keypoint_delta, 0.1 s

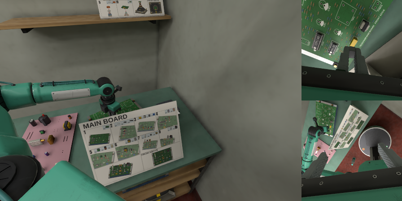R 119 -56 309, -13 98 15, 86 19 -48, 110. L -210 552 502, 0 100 0, 81 0 -59, 12. Base. Camera 1443, 0 65 76, 100 0 0

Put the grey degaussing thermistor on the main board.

R500500500 L547507526487500505513499499 B500500500
